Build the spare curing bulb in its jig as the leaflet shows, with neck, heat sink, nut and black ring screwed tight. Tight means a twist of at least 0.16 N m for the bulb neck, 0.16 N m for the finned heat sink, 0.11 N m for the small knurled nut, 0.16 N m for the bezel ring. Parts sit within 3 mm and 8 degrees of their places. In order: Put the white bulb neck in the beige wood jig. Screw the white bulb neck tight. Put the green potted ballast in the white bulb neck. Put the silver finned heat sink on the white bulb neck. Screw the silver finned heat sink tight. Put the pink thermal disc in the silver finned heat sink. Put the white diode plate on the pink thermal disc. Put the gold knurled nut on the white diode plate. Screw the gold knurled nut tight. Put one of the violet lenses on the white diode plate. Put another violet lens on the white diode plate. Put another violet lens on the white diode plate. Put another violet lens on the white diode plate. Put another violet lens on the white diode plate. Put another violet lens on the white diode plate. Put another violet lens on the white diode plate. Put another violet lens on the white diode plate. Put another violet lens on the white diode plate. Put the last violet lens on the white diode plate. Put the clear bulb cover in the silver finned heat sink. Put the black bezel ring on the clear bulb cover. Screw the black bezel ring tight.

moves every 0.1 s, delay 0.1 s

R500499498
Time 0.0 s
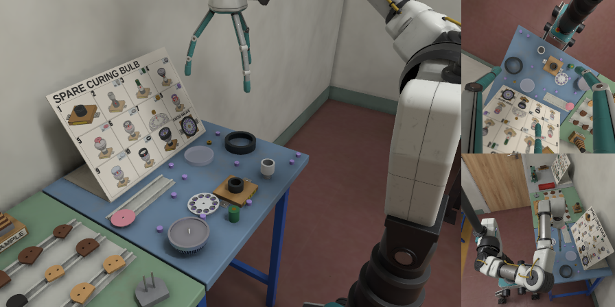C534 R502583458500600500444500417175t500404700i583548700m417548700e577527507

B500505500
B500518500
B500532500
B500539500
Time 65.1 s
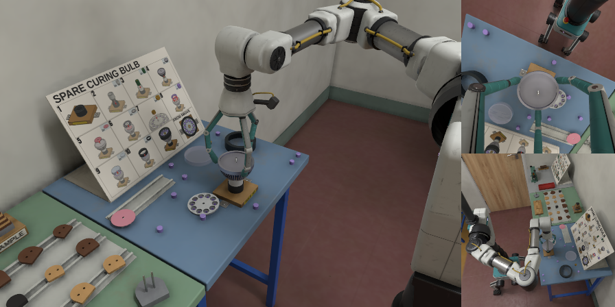C534 R507633436500600500415500447087t500450699i543525699m457525699e584559486

R501499499500575500500
R501499499500575500500
R501499498500574500500
R500499499500574500500e503497501
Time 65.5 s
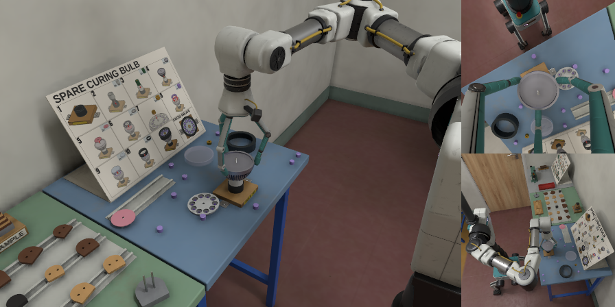C534 R507633436500600500403500523087t500450699i543525699m457525699e584557486

R500499498500574500500
R500499498500574500500
R501499498500574500500
R501499499500574500500e502496500
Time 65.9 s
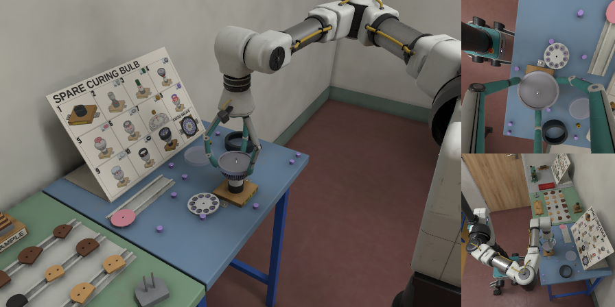C534 R507633436500600500456500590087t500450699i543526699m457525699e584556486

R501499499500569500500t500503500i496497500m503497500
R500498498501557500500t500501500i499500500m500499500
R500499498501540500500t500499500i501501500m499501500
R500499498500522500500t500498500i501501500m498501500
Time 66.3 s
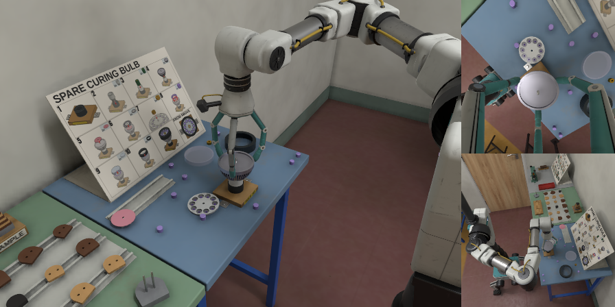C534 R507633436500600500537500593089t500449700i544526699m456526699e584555486

Rt500498500i502501500m498501500
R501499499500502500500t500497500i502501500m498501500
Rt500496500i504502500m496502500
hold
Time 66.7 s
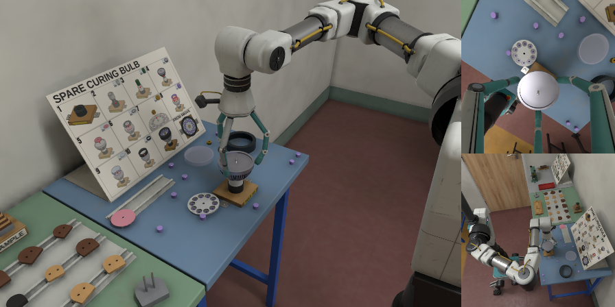C534 R507633436500600500544500590094t500447700i546527699m454527699e584555486

R500498499500498500500t500498500m498501500
R500498499500489500500
R500498498500476500500
R500499498500456500500e502501501
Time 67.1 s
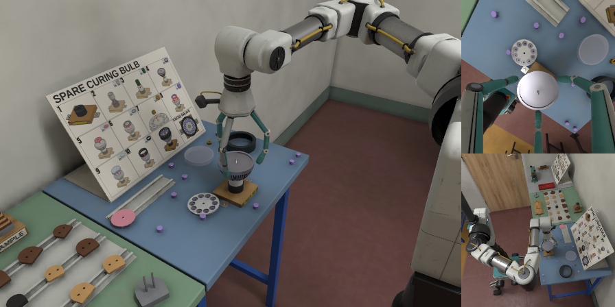C534 R507633436500600500538500593100t500444700i549528699m451528699e584555486

R500499498500441500500
R500499499500431500500
R501499499500427500500
R500499499500426500500e503504502
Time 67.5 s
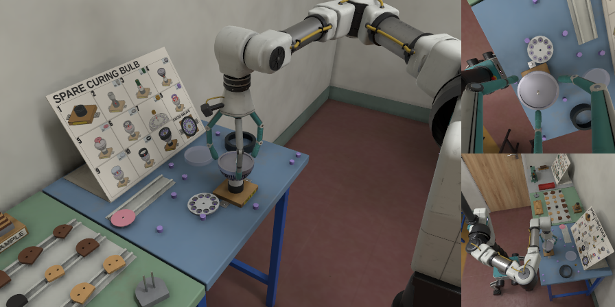C534 R507633436500600500470500595100t500444700i549528699m451528699e584557486

R501499499500426500500
R500499499500426500500
R500499498500426500500e503504502
R500499499500426500500
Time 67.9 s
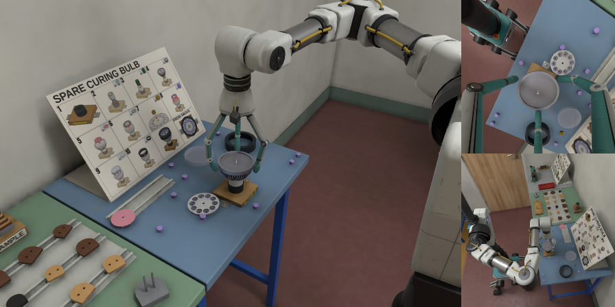C534 R507633436500600500403500526100t500444700i549528699m451528699e584558486

R500498498500426501500
R500499498500426500500e502503501
R500499499500426500500
R500499499500426500500
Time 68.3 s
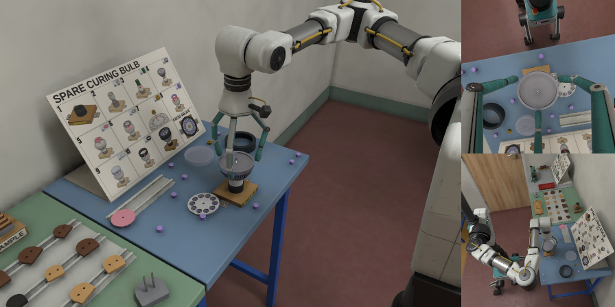C534 R507633436500600500413500451100t500444700i549528699m451528699e584558486

R501499499500426500500e502504501
R501499499500426500500
R500499499501426500500
R500499498501426501500e502502501
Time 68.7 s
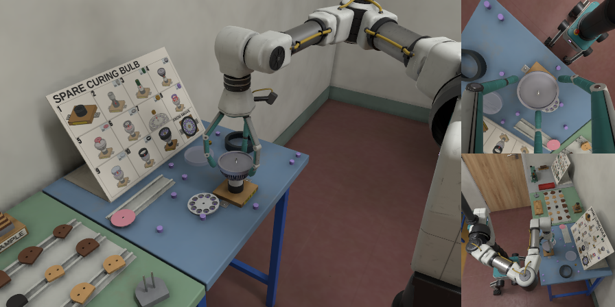C534 R507633436500600499484499401100t500444700i549528699m451528699e584560487

R500499498500426501500
R501499498500426500500
R501498499500426500500t500502500i498499500m502499500
R500499499500426500500t500505500i496497500m504497500e502503501
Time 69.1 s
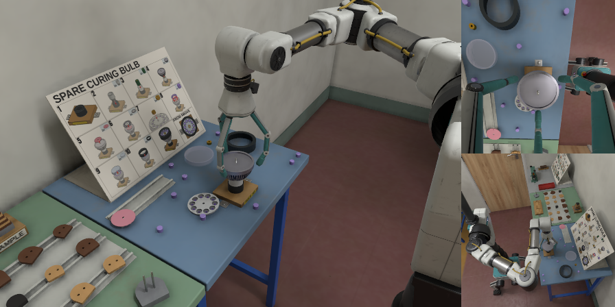C534 R507633436500600500567500425100t500444700i549528699m451528699e584561487

R500499499500427500500i496497500m504497500
R500499498500437500500t500505500i496497500m504497500
R500499498501452500500t500505500i495498500m504498500
R500499498500481500500t500501500i495498500m505498500
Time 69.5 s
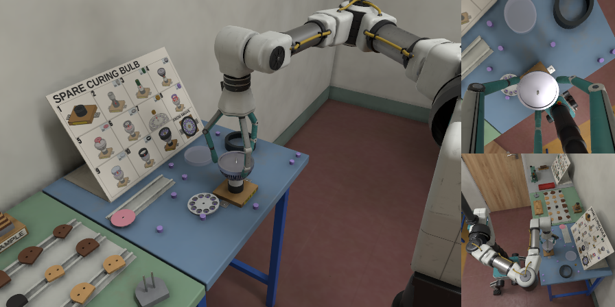C534 R507633436500600500600500498090t500449700i545526699m456525699e583562486

R501499499500510500500t500501500i498499500m502499500e503498501
R501499499500539500500t500506499i493495499m508496499
R501499499501559500500
R500499498501569500500i492496500m507495500
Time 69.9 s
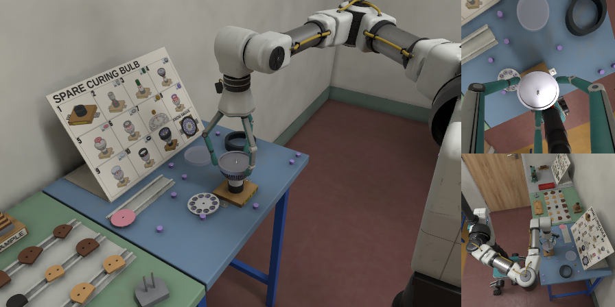C534 R507633436500600500597500474088t500450699i544525699m457525699e584561487

R500499499500573500500e503497501
R500499499500574500500
R501499499500574500500
R500499498501574500500
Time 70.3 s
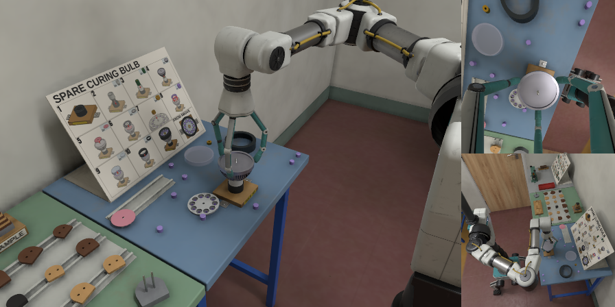C534 R507633436500600500541499409088t500450699i544525700m456525700e584560487

R500499498501574500500e502497501
R500499498500574500500
R500499499500574500500
R501499499500574500500e502497500
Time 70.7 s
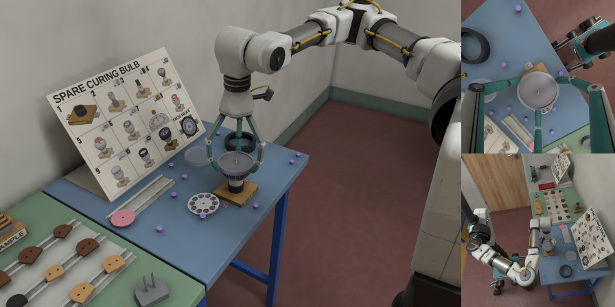C534 R507633436500600499455500410088t500450699i544525700m457525700e584559487

R501499499500575500500
R501499499500575500500
R500499499500574500500e501498500
R500499499500574499500
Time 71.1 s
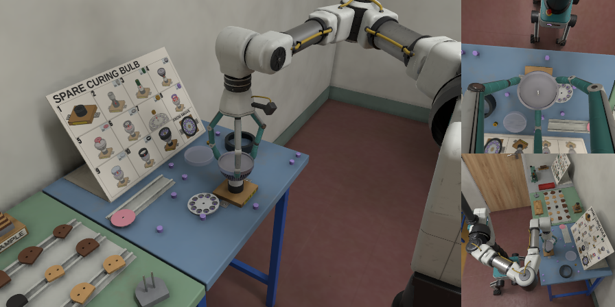C534 R507633436499600500405499468088t500450699i544525700m457525700e584559487

R500499498500574499500
R500499499500574500500i492497499m507494499e501498500
R500499499500574500500
R501499499500574500500e502495500
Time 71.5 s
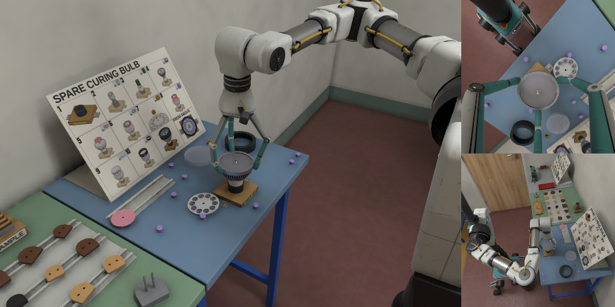C534 R507633436500600500422500562087t500450699i543525700m456525700e584557486

R501499499500574500500
R501499499500574500500
R501499498500573500500t500504500i494497499m505496499e501498500
R500499498500563500500t500502500i498499500m502498500
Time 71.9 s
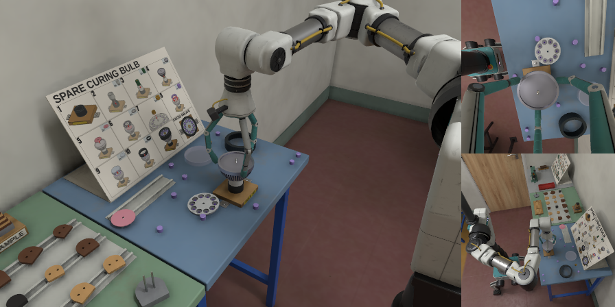C534 R507633436500600500499500600088t500450699i544525699m457524699e584556486

R500499498500550500500t500499500i500501500m499500500
R500498498500530500500t500499500i501501500m499501500
R501499499500515500500t500498500i501501500m498501500
Rt500497500i502501500m498501500
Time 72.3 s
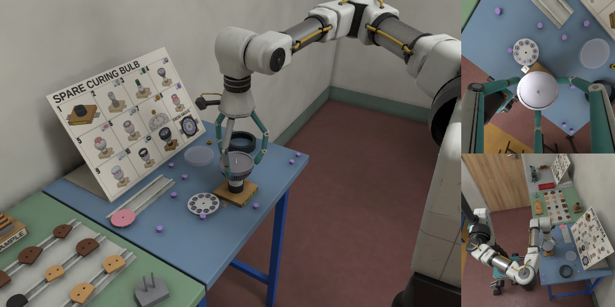C534 R507633436500600500542500591091t500449699i545526699m455526699e584556486

Rt500495500i504502500m496502500
hold
hold
R500498498500487500500m499501500
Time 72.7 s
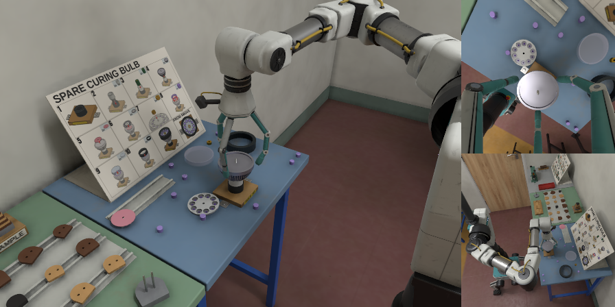C534 R507633436500600500544500590099t500444699i548528699m452527699e584556486

R500498498500473500500e501499500
R500499498500453500500
R500499499500440500500
R500499499500430500500
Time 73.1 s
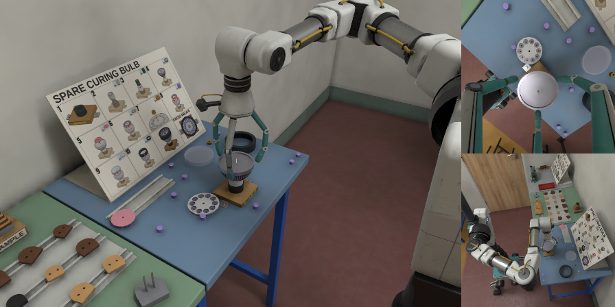C534 R507633436500600500509500600100t500444699i549528699m451528699e584556486

R500499499500427500500e503504502
R500499499500426500500
R501499499500426500500
R501499499500426500500e502504501
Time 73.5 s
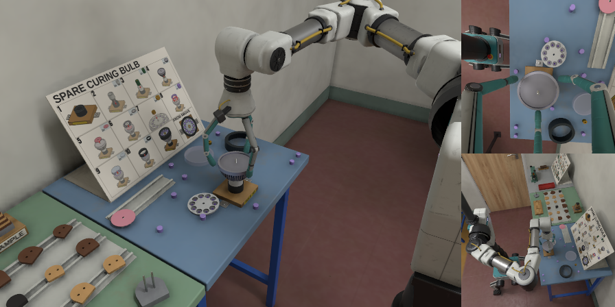C534 R507633436500600500422500563100t500444699i549528699m451528699e584557486

R501499499500426500500
R500498498500426500500
R500499498500426500500e500503500
R500499499500426500500
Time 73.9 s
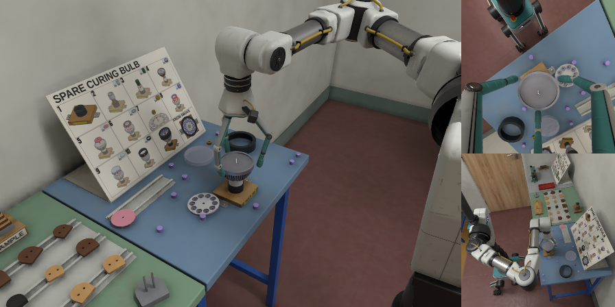C534 R507633436500600500402500479100t500444699i549528699m451528699e584559486

R500499499500426500500
R500499499500426500500e502503501
R500499499500426500500
R500499498500426501500
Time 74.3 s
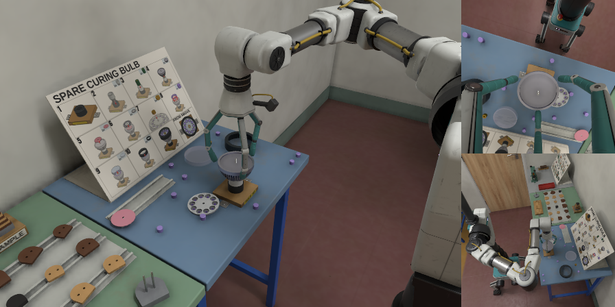C534 R507633436500600499454500411100t500444699i549528699m451528699e584559486

R500499498500426501500e502503501
R500499499500426501500
R500498499501426500500
R501498498501426500500
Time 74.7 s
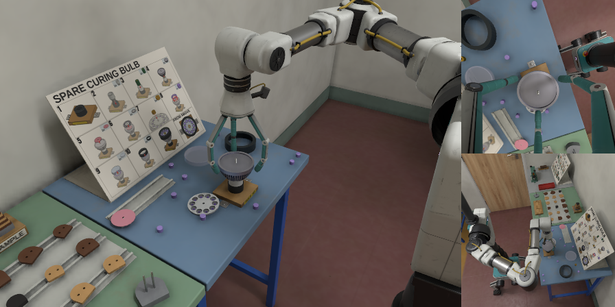C534 R507633436500600499530499405100t500444699i549528699m451528699e584560487

R501499498501426500500t500503500i497498500m503499500e500503500
R501500498500426500500t500506500i495497500m505497500
R500499499500428500500
R500499499500438500500t500505500i495497500m504497500e502502501
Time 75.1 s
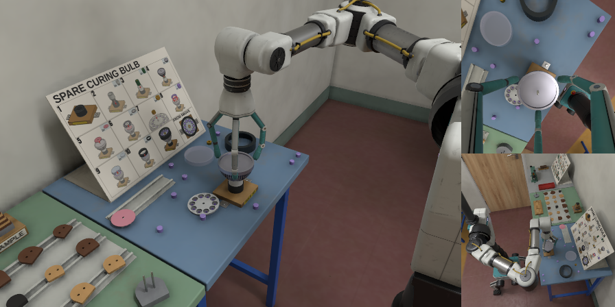C534 R507633436500600500593500463092t500448699i545526699m455526699e583562487

R500499499500454500500t500501500i496498500m504497500
R500498498500484500500i499500500m501500500
R501499498500513500500t500505500i495497500m507497500
R501499498500542500500t500510499i489493499m512494499
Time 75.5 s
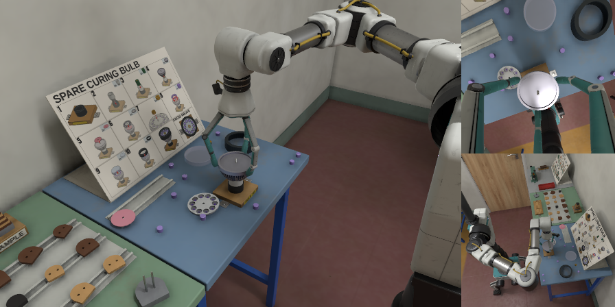C534 R507633436500600500600500504089t500449699i544525699m456526699e583562487

R501499499500560500500t500511499i486493499m513492499e502498500
R500499499500570500500
R500499499500573500500
R501499498500574500500m512492499e503497501
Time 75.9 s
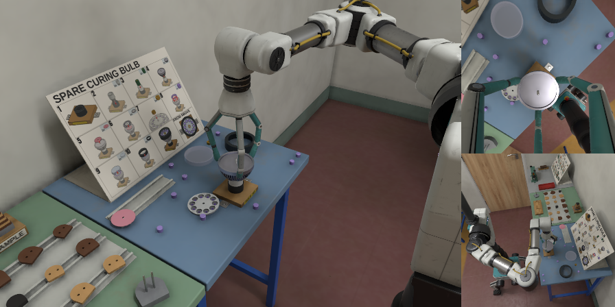C534 R507633436500600500582500443087t500450699i543525699m457525700e584561487

R501499498500574500500
R500499498500574500500
R500499499500574500500e501498500
R500499499500574500500
